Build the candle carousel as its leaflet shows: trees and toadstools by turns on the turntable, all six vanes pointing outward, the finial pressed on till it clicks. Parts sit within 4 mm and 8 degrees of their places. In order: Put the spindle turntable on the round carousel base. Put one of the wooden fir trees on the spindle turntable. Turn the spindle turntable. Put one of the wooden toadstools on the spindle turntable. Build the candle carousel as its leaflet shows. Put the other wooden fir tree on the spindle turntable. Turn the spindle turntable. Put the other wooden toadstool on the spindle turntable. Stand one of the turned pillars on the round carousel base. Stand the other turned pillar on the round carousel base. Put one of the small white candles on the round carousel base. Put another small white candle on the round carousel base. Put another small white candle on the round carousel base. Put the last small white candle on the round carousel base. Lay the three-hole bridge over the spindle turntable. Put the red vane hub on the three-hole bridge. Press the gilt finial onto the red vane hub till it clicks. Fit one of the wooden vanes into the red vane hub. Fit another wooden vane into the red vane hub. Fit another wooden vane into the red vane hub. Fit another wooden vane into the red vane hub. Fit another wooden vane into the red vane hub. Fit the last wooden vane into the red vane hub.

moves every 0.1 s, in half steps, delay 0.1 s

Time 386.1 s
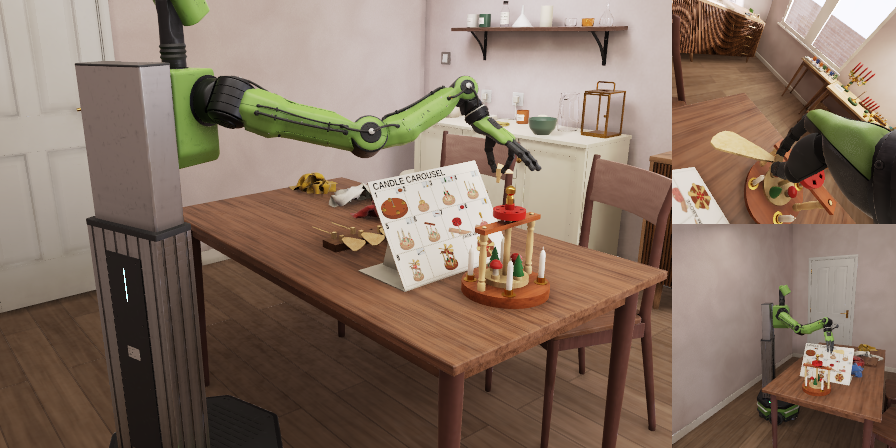C517 R607597661500600505582503443054t520537625i522560625m504653602r482644598e519570650

R515522413498522500500
R510518426500518500500
R506514439498514500500
R502510455498512498500
R502508467
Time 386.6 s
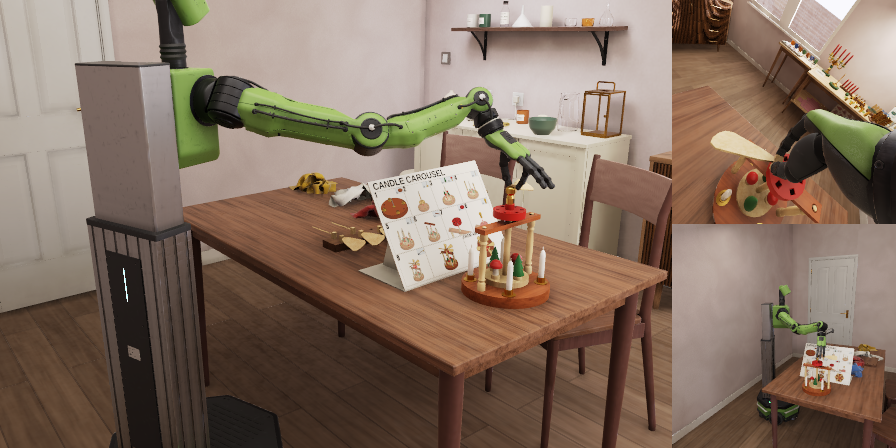C517 R610602643500600504572503431054t520537625i522560625m504653602r482644598e520568643

R500504484500504500500
hold
hold
hold
R500500500
hold
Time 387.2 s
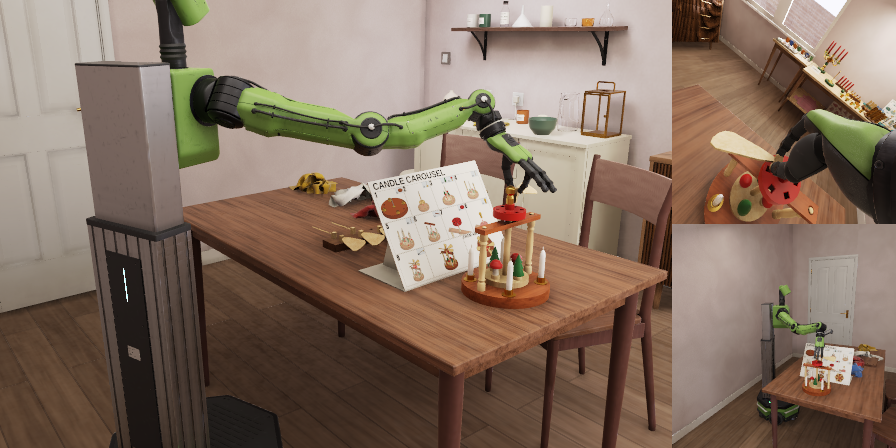C517 R610602641500600504571503430054t520537625i522560625m504653602r482644598e520567643

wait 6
R498500502
R498504502498500498500
R498506502496498497500
R500508502
R500508502498500498500
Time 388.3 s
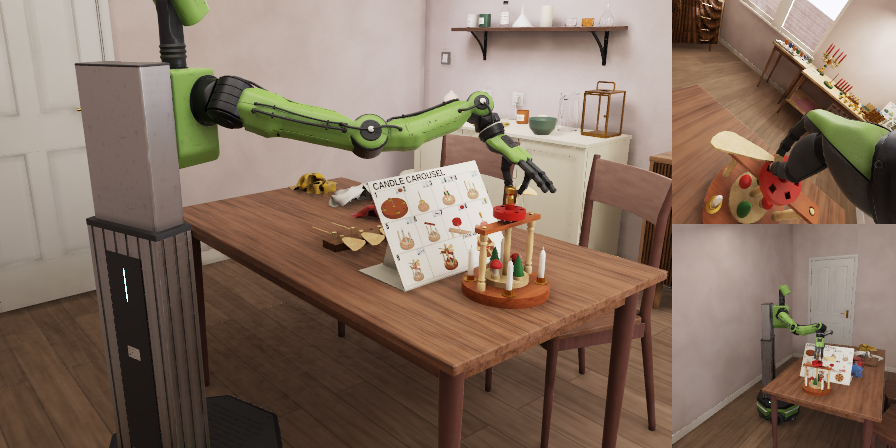C517 R610603641502600502572500430054t520537625i522560625m504653602r482644598e520569642

R498508502
R498508502
R500508500
R500506498502502500500
R499504496503510496500
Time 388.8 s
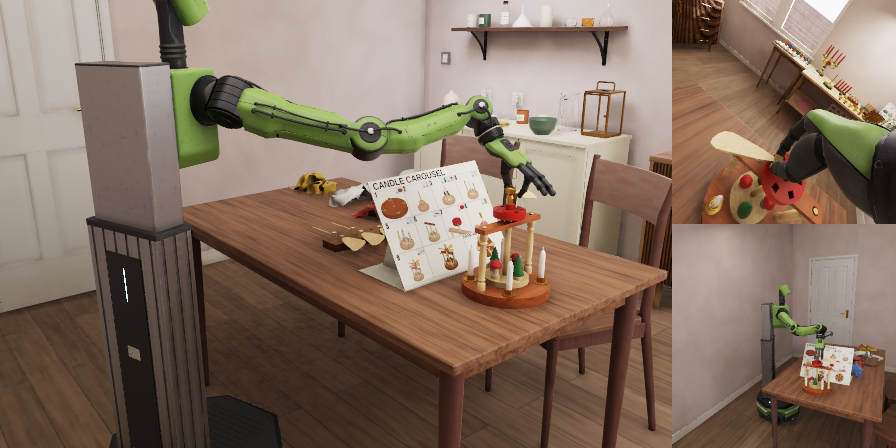C517 R610606641502600502571500430054t520537625i522560625m504653602r482644598e519570642

R499502496505516493500
R499500494507518493500
R499500494507518493500
R499500496505516493500
R497502496505516493500
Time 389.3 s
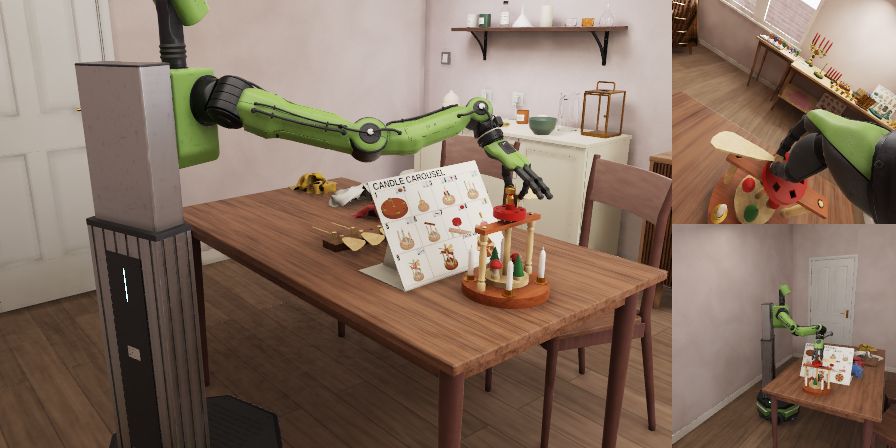C517 R611606640508599506560500420054t520537625i522560625m504653602r482644598e519571641

R497502496505518493500
R499504496505514495500
R500506498502506498500
R500510500
R498512500
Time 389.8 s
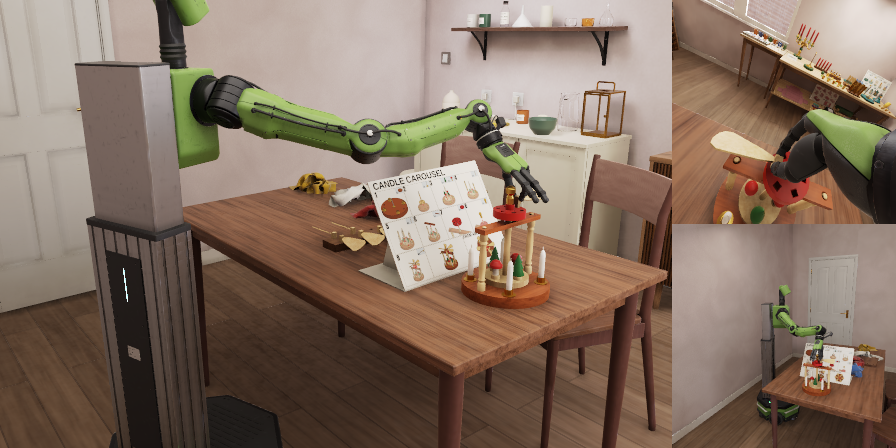C517 R611608639514599509552500414054t520537625i522560625m504653602r482644598e519572641

R500512500
R500510502
R500508502
hold
hold
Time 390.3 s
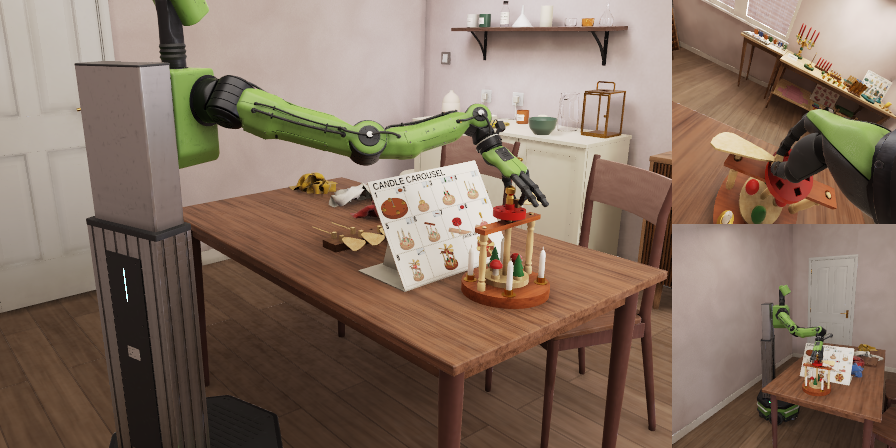C517 R611610640514599508552500415054t520538624i522560625m504653602r482644598e518572641

R500506500
R500508500
R498510500
R498514500
R500514500
R500512500
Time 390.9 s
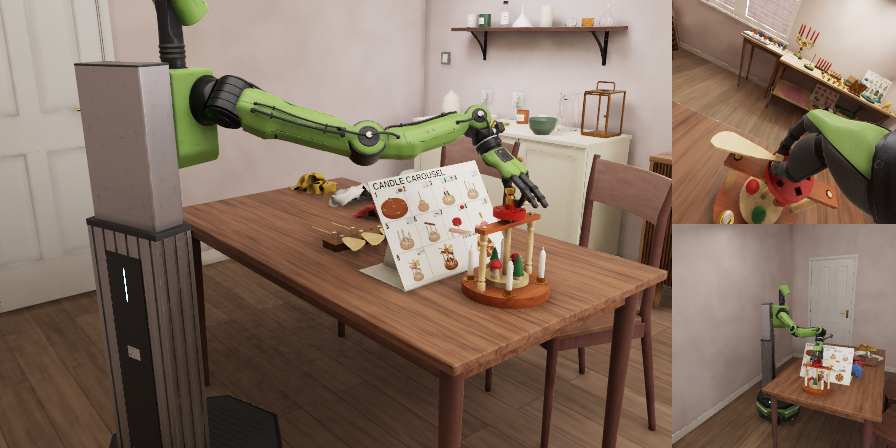C517 R610611640514599508552500414054t520538624i522560625m504653602r482644598e518573641

hold
hold
R500506498502506498500
R500506498505514493500
R499506496507520491500
R499506494507522489500
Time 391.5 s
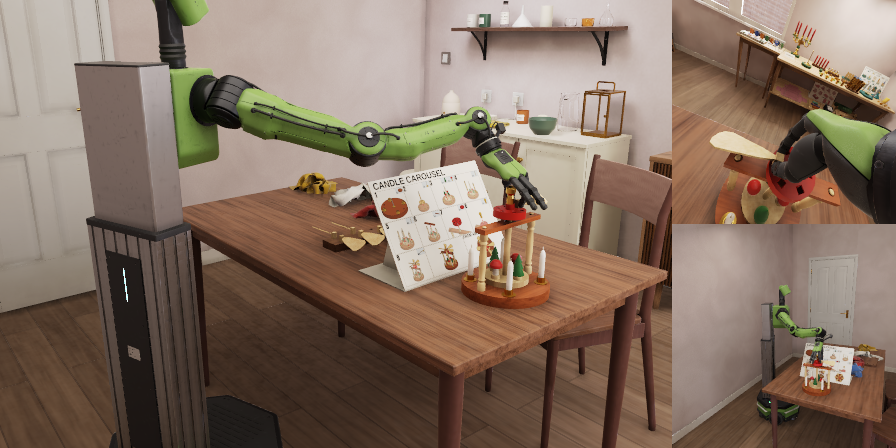C517 R611611640517598509548500412054t520538624i522560625m504653602r482644598e518573641

R499508494506522487500
R501508496506522487500
R499510496505518489500t504499500
R500510498503512492500t507500500
R500510498501508496500t509503499
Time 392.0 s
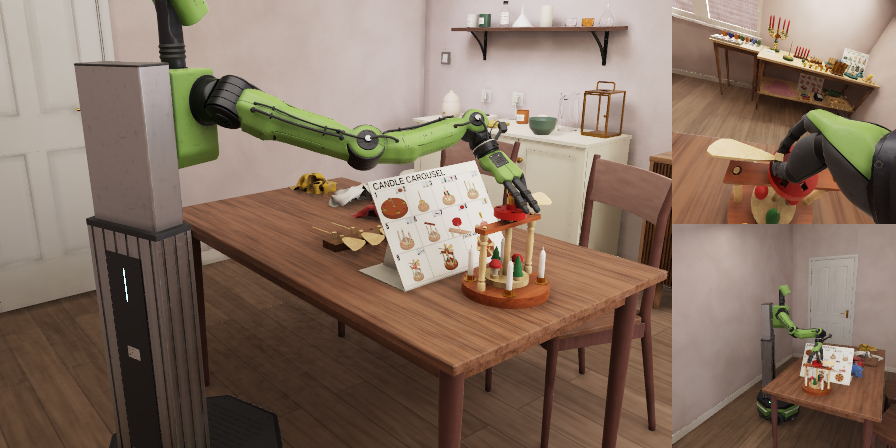C517 R611611639530595511531502405054t519537624i522560625m504653602r482644598e517575639

Rt508508498
Rt505511497
Rt501513496
Rt502501498i500504500
Rt501496498
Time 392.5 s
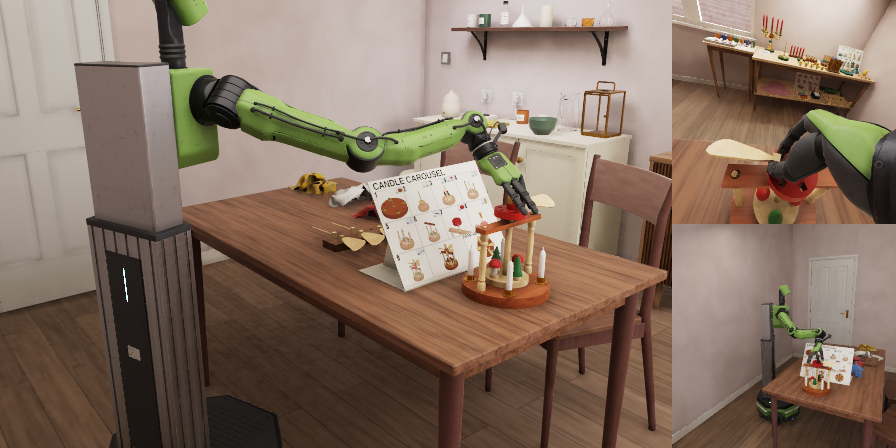C517 R611612638532594511528502404056t525535625i522558625m504653602r482644598e517576639

Rt501497498i499504500
Rt499493499i499504500
Rt498494501i499504500
Rt498496502i500504500
Rt499499502i501505501
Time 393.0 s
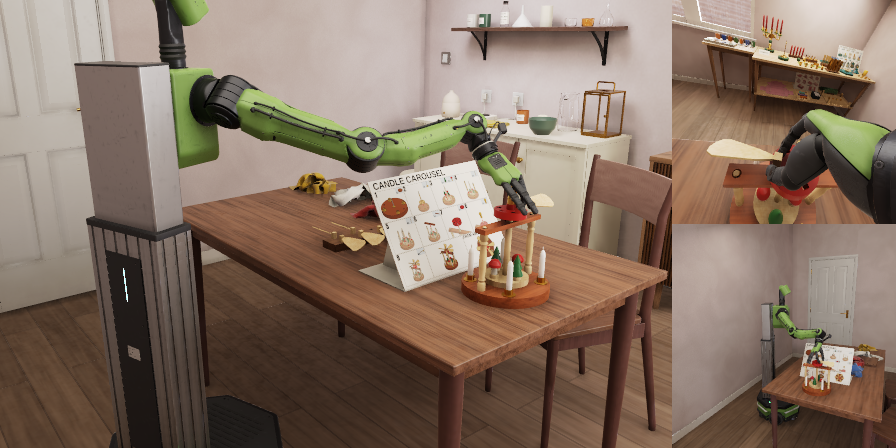C517 R611612638532594511528502404064t525528623i521562623m504653602r482644598e517576639

Ri502507502
Rt500501500i503506502
hold
R502504500t500501500i501503501
Rt500501500i499501501
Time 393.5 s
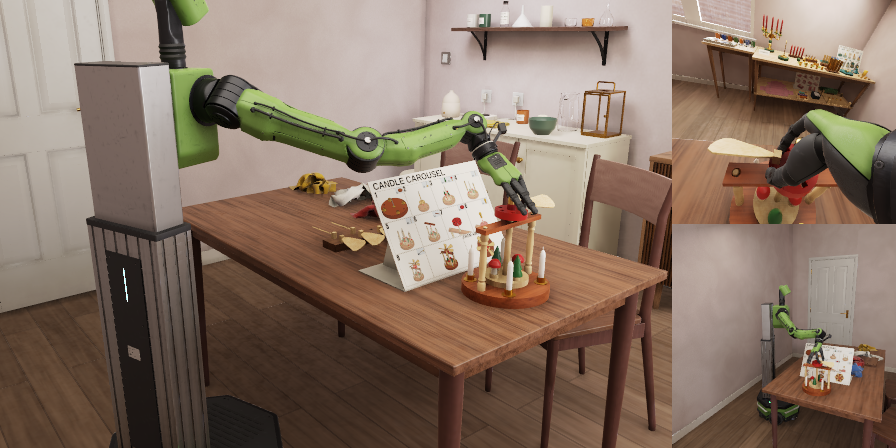C517 R611612638532594511528502404067t524527625i523565624m504653602r482644598e517576639

Ri498499501
Ri498498501
Rt500499500i498499500
R500504500
R500498500
R502490502
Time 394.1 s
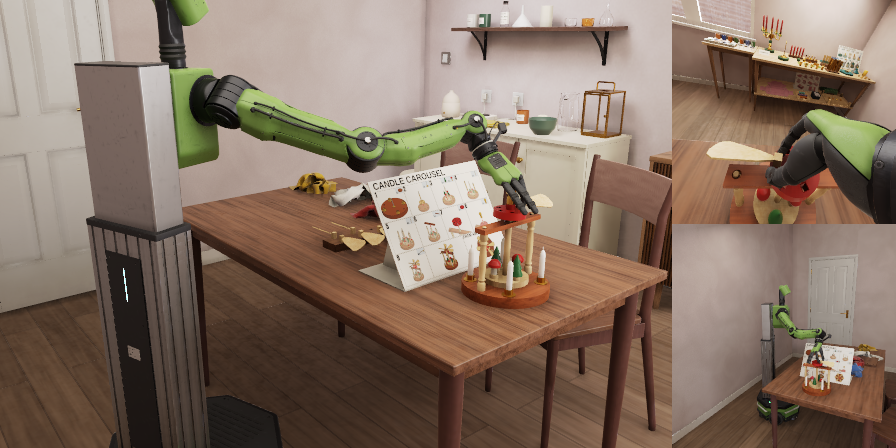C517 R611612638532594511528502404065t524527625i521562624m504653602r482644598e517576639

R502480502t500501500
R500474500500500500500t499501500
R498476500
R500482500t499500500
R500490500500500500500t499499500
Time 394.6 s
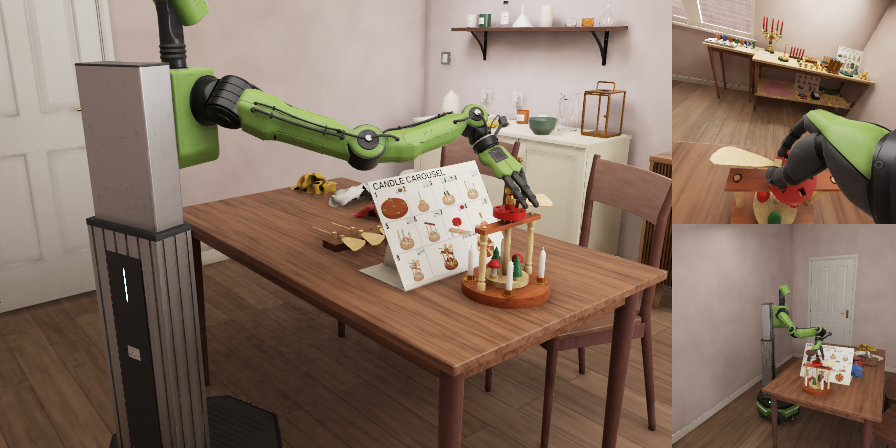C517 R611607638532594511528502404065t524528625i520563624m504653602r482644598e518574639

hold
hold
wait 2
R504488512502498498500
R507476525506494497500
R506470544506490497500
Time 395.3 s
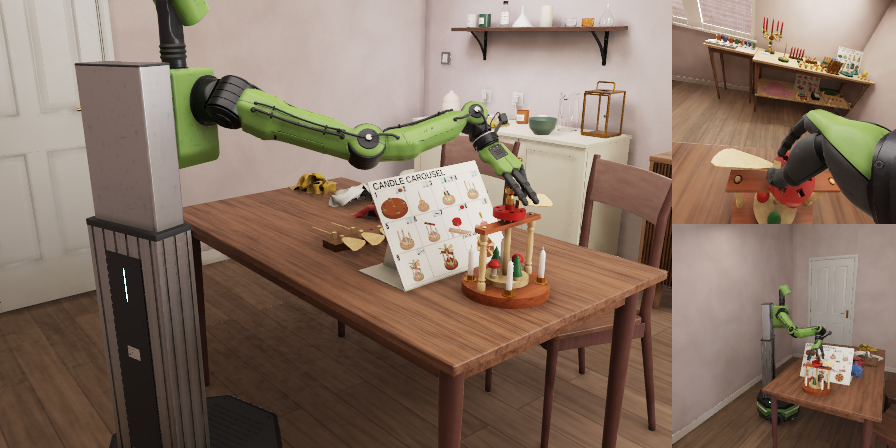C517 R612604640533594513529503404066t523527625i520563624m504653602r482644598e518573639

R504470558506486499500
R502470574508480501500
R500470587508476501500
R495472596506474501500
R491474598504470499500
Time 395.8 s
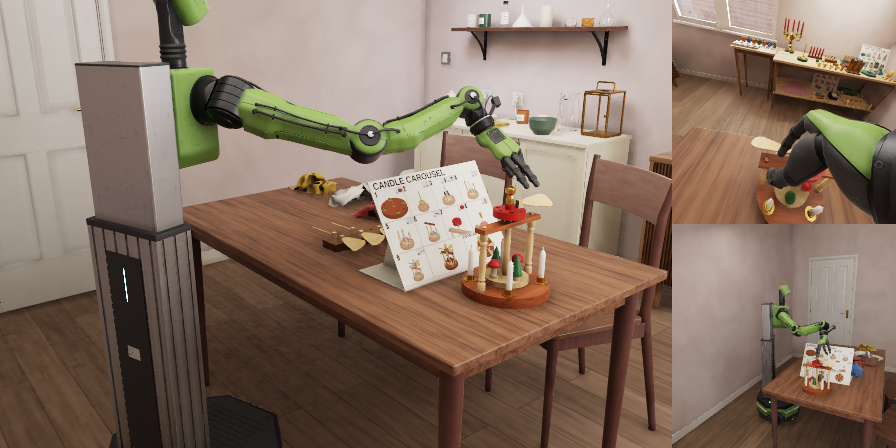C517 R612597659530592524545509411066t523527625i520563624m504653602r482644598e519572648

R489476600502468500500
R485478601502468500500
R481480599500468500500
R475484600500468500500
R471488599498466500500
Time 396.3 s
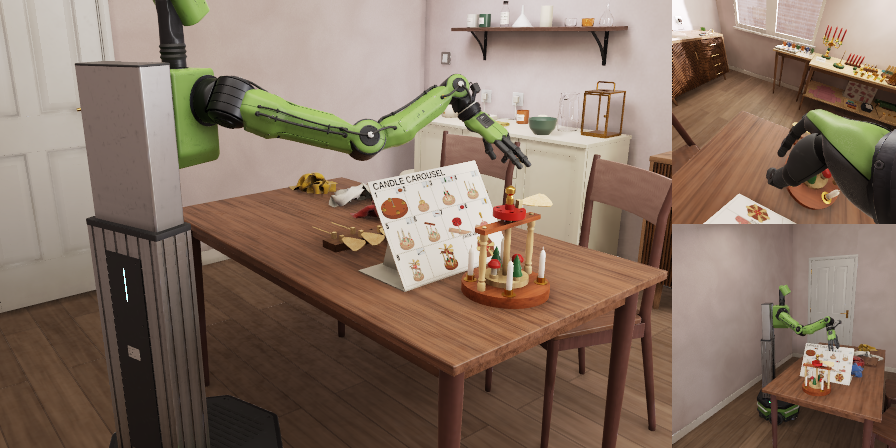C517 R607591685521592532568510428066t523527625i520563624m504653602r482644598e517574659

R467492597496466499500
R464496594496466499500
R460502592496466499500
R457506588494466497500
R453510585494466497500
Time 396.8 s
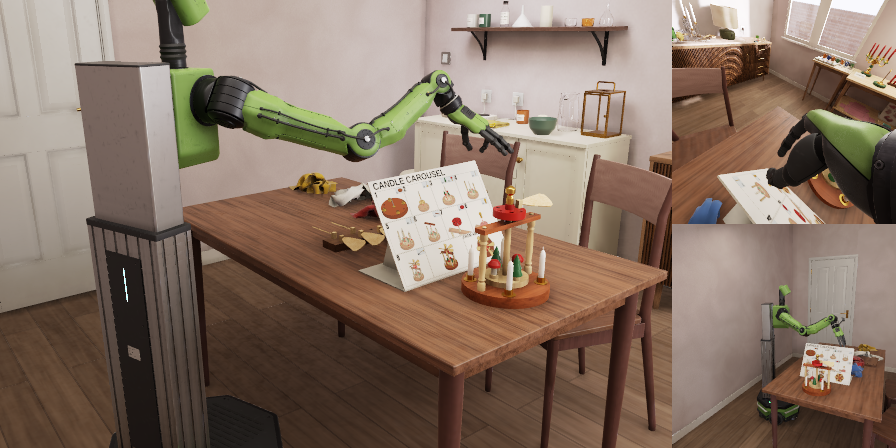C517 R597590710512593533587506452066t523527625i520563624m504653602r482644598e513579669

R450514581494466497500
R448520576492466497500
R443526572492466497500
R441532568492468497500
R436538563492468497500
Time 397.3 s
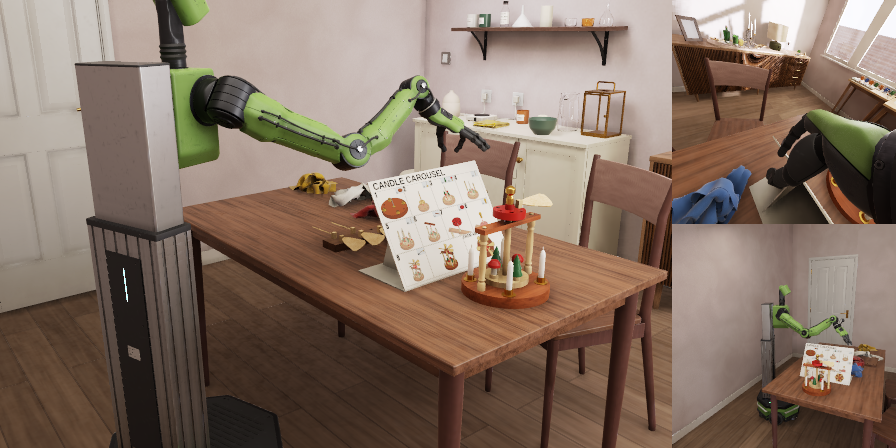C517 R584594728506595529598501478066t523527625i520563624m504653602r482644598e508585675

R433544557490466497500
R430550550490466497500
R427554544490468499500
R424560536490468499500
R423564530490468499500
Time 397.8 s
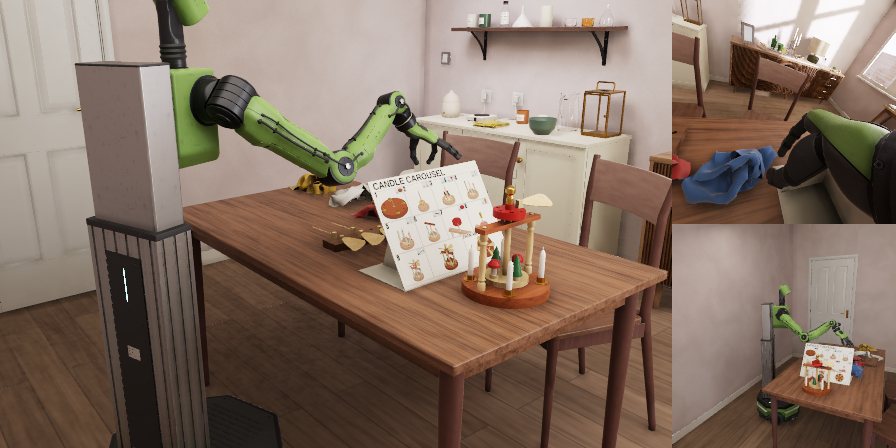C517 R563608742500598520599497511066t523527625i520563624m504653602r482644598e496600679

R422568521490470499500
R421570513490472499500
R422572502490474499500
R425572496490474499500
R426572490490476501500
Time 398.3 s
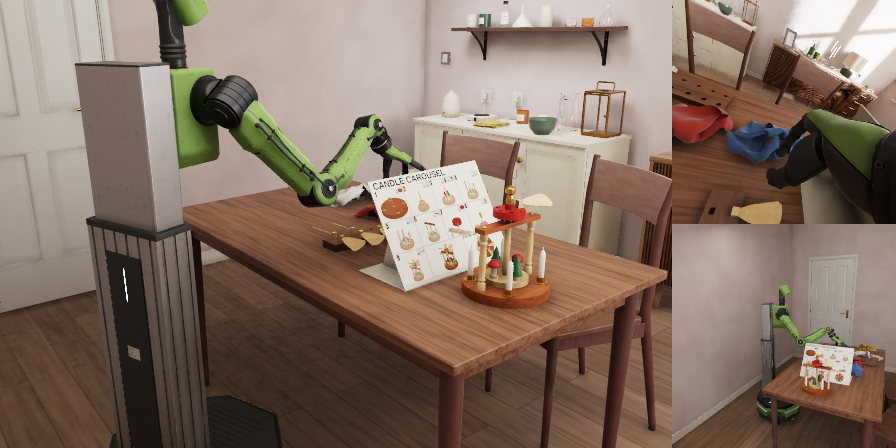C517 R543627744498599511593498538066t523527625i520563624m504653602r482644598e482614674

R427572484490478501500
R432568477490480501500
R440562474492482501500
R448554475492486501500
R459546477494490503500
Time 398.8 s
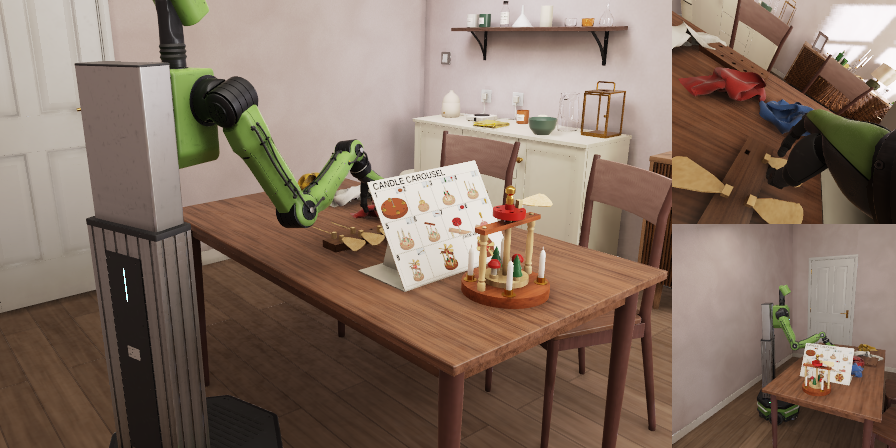C517 R525645737496600502584502554066t523527625i520563624m504653602r482644598e470624664

R472534484496492501500
R482526488496494501500
R491514493
R496506499
hold
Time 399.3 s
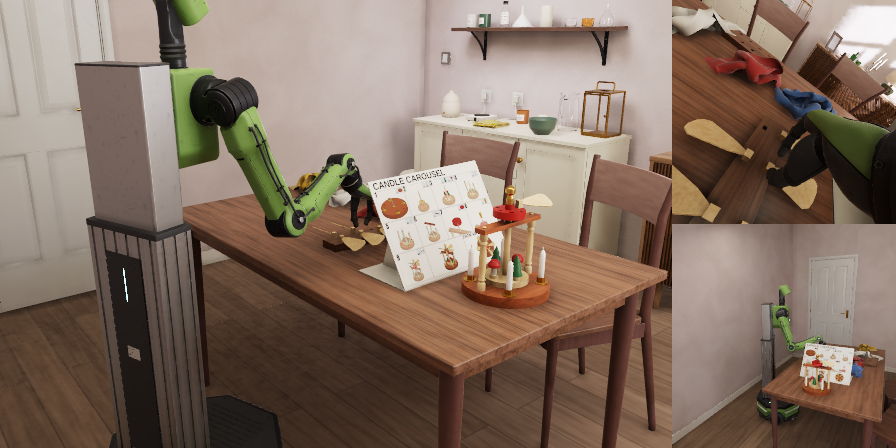C517 R520652733496600498581505559066t523527625i520563624m504653602r482644598e466626661

hold
hold
R498508500
R496518501502502500500
R496524499
R498524498502500500500
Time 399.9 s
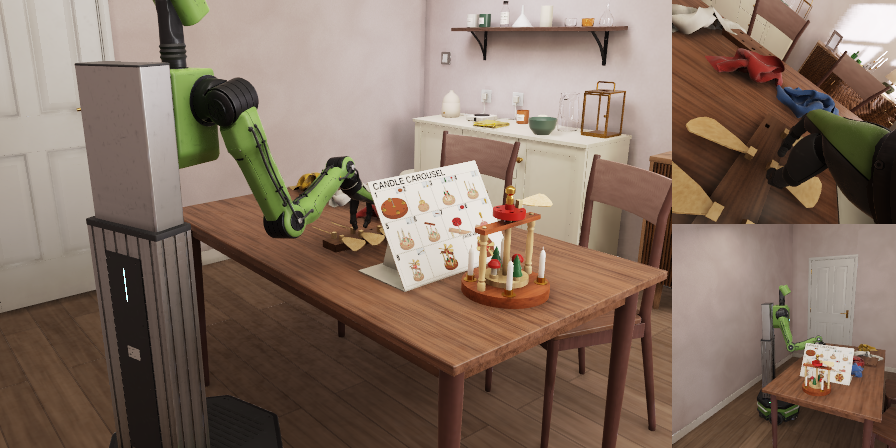C517 R519654734495600499581505558066t523527625i520563624m504653602r482644598e465627660

R500522500
R500516500
R500508500
hold
hold
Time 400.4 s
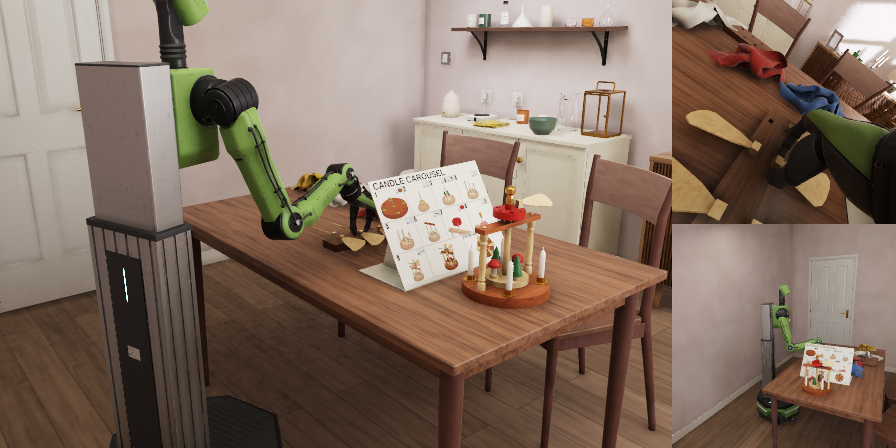C517 R519659734495600500581504559066t523527625i520563624m504653602r482644598e464627659

hold
Rt501492500i501492498
Rt499502500
Rt500516497i500492497
Rt499517498i500492497
Rt500513498i500492497
Rt500514497
